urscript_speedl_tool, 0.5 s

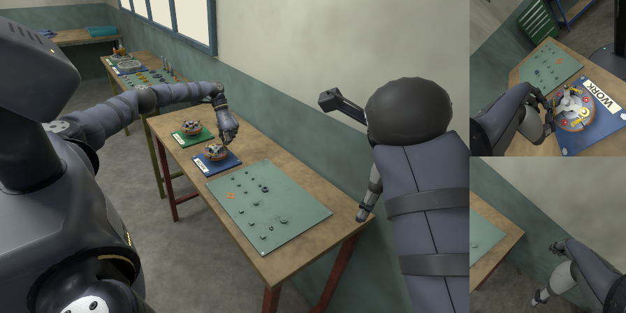R 248 316 303, 0 100 0, 83 0 56, 96, tips 15 -12 123, 21 106 124, 4 106 125, -13 107 122, -28 104 102. L -42 598 902, 0 100 -1, -49 0 87, 2, tips 18 -34 107, 19 -56 108, 6 -44 64, -10 -43 57, -22 -42 51. Base. Camera 672, 0 60 80, 100 0 0

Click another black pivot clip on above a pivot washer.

speedl(in_tool([0.000, 0.000, 0.000, 0.00, 0.00, 0.00]), a=5) # right
rq_move(0) # right
set_thumb([0.000, 0.000, 0.000]) # right
set_index([0.000, 0.000, 0.000]) # right
set_middle([0.000, 0.000, 0.000]) # right
set_ring([0.000, 0.000, 0.000]) # right
set_little([0.000, 0.000, 0.000]) # right
speedl(in_tool([0.000, 0.001, 0.001, 0.00, 0.00, 0.00]), a=5) # left
rq_move(255) # left
set_thumb([-0.001, 0.003, 0.000]) # left
set_index([-0.002, -0.003, 0.002]) # left
set_middle([0.000, 0.000, 0.000]) # left
set_ring([0.000, 0.000, 0.000]) # left
set_little([0.000, 0.000, 0.000]) # left
set_base([0.000, 0.000, 0.000])
